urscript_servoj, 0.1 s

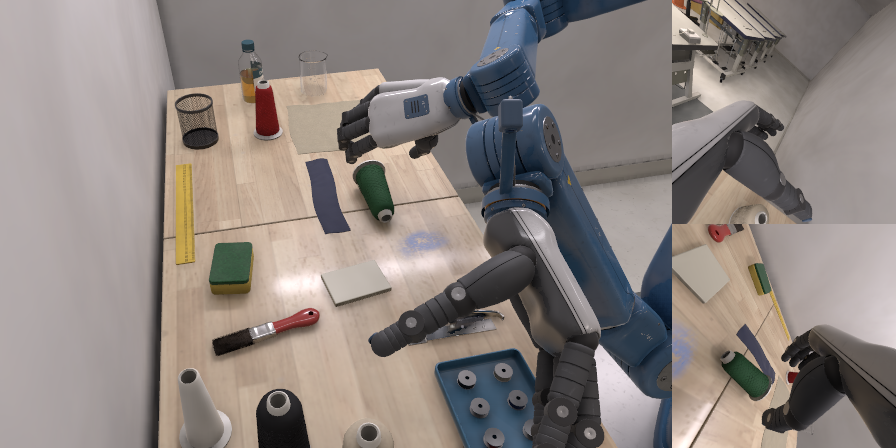R joints 64 -8 -90 98 9 -103 42, 601 266 117, 45 -42 -78, 75 66 8, 100, tips 21 6 177, 30 127 178, 6 127 178, -18 128 173, -39 129 154. L joints -1 12 44 140 -54 -108 122, 258 769 261, 26 89 -38, 96 -19 21, 136, tips 21 15 175, 30 -148 177, 6 -149 178, -18 -150 173, -40 -147 146. Torso joints 449. Camera 204 1043 687, 41 -64 -65, -84 -54 -1
servoj([1.1168, -0.1406, -1.5698, 1.7170, 0.1625, -1.7937, 0.7247]) # right
rq_move(68) # right
set_thumb([0.021, 0.006, 0.177]) # right
set_index([0.030, 0.127, 0.178]) # right
set_middle([0.006, 0.127, 0.178]) # right
set_ring([-0.018, 0.128, 0.173]) # right
set_little([-0.039, 0.129, 0.154]) # right
servoj([-0.0228, 0.2056, 0.7631, 2.4465, -0.9385, -1.8815, 2.1342]) # left
rq_move(0) # left
set_thumb([0.021, 0.015, 0.175]) # left
set_index([0.030, -0.148, 0.177]) # left
set_middle([0.006, -0.149, 0.178]) # left
set_ring([-0.018, -0.150, 0.173]) # left
set_little([-0.040, -0.147, 0.146]) # left
set_torso([0.449])

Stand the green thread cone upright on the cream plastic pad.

servoj([1.1343, -0.1850, -1.6101, 1.6667, 0.1781, -1.8051, 0.6559]) # right
rq_move(69) # right
set_index([0.030, 0.128, 0.178]) # right
set_little([-0.039, 0.130, 0.154]) # right
servoj([-0.0232, 0.2052, 0.7626, 2.4476, -0.9384, -1.8811, 2.1344]) # left
